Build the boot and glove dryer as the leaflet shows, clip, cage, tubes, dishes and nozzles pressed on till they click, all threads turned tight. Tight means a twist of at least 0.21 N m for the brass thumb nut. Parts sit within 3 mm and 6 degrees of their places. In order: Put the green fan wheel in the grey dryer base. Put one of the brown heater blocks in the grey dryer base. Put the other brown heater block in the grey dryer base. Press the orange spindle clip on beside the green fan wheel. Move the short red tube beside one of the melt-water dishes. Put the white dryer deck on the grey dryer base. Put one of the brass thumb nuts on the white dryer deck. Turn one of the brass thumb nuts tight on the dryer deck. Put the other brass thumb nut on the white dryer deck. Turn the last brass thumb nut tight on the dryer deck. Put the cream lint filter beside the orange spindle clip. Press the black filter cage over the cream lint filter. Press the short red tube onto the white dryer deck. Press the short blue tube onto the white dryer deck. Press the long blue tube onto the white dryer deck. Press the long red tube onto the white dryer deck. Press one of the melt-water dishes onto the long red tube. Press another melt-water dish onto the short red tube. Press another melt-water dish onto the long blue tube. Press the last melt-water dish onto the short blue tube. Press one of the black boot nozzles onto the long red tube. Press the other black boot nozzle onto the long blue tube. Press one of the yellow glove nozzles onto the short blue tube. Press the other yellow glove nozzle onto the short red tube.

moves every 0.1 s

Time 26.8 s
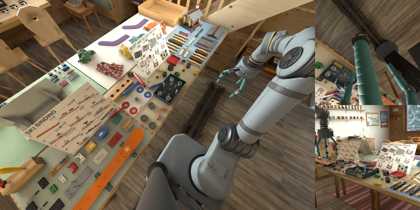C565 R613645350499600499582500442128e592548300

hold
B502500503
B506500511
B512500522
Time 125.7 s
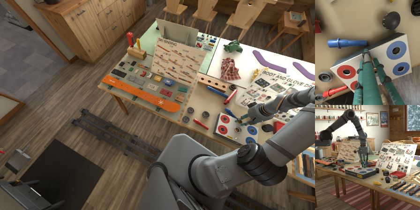C565 R650692309500600500600500496035e630566287

R500500500500447500500
R500500500500447500500
R500500500500447500500
R500500500500447500500
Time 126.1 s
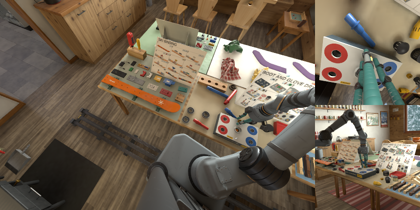C565 R650692309499600500571501570035e630567286

R500500501500447500500
R500500500500459500500
R500500500500481500500
hold
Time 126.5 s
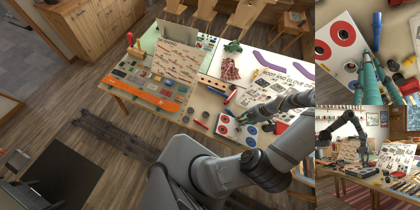C565 R650692309499600500521500598035e630567285

hold
R500500500500501500479
hold
hold
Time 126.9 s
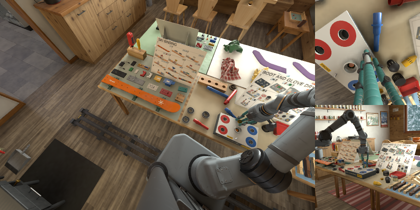C565 R650692309499600500522500598028e630567285

hold
hold
hold
hold
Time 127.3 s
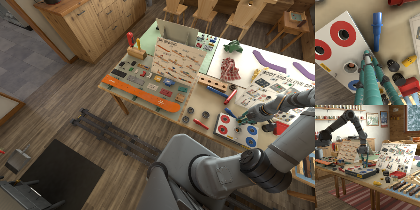C565 R650692309499600500522501598025e630567285

hold
R500500500500511500500
R500500500500533500500
R500500500500547500500
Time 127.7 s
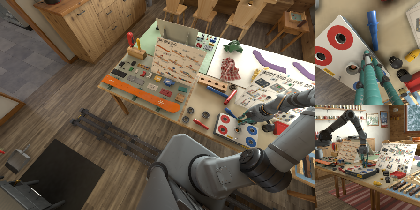C565 R650692309499600500544501590025e630567285

R500500500500551500500
R500500500500552500500e500501500
R500500500500552500500
R500500500500552500500
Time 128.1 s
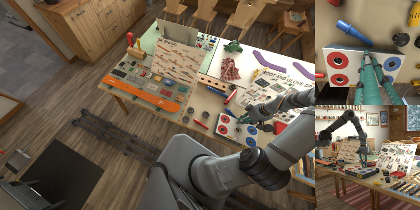C565 R650692309499600500595501532025e630567286

R500500500500552500500
R500500500500553500500
R500500500500554501500
R499500500500554501500
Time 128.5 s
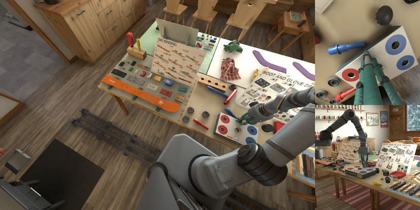C565 R650692309499600500590500456025e631566287

R499500500500555500500
R499500501500555500500
R500500501500556500500
R501500501500557500500
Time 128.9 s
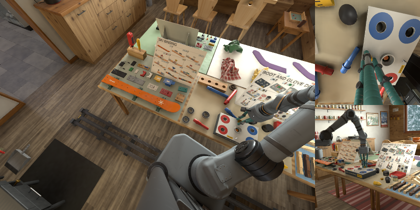C565 R650692309499600499533500406026e631566289

R500500499500557500500
R499500500501557500500
R499500501500556500500
R500500501499545500500
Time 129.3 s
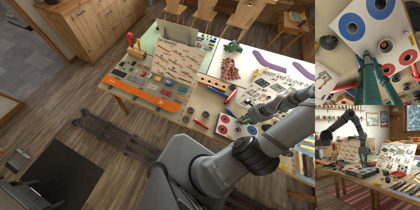C565 R650692309500600500456499410026e630565291

R501500500500524501500
hold
hold
R499500500500501500511
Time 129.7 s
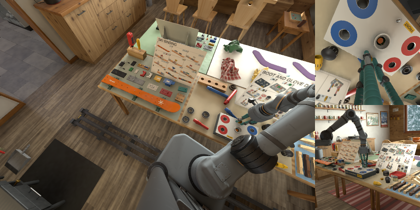C565 R650692309499600499439499421025e630565291

R500500500500501500500
hold
hold
R500498500
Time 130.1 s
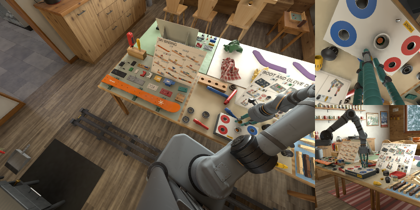C565 R650692309499600499438499422036e630565291

R502487498500498500500
R507477494500494500508
R518478485500484500500
R530486477500475500500
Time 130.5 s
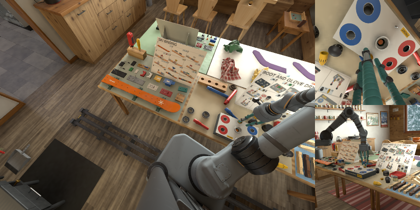C565 R654684306499600499448499415044e630561285

R537496472500471500500
R537505471500470500500
R537509471500469500500
R536510471500469500500
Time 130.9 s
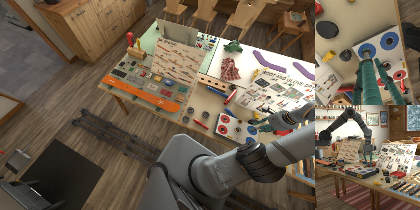C565 R670685294499600500491500400044e639565274

R537510471500469500500
R537510471500469499500
R537510472500469499500
R537509472500469499500
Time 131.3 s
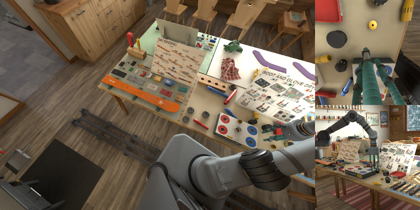C565 R687689281498600500538500408044e649573265

R536509472500469499500
R535510472500471499500
R529508477500477499500
R520505484500483499500
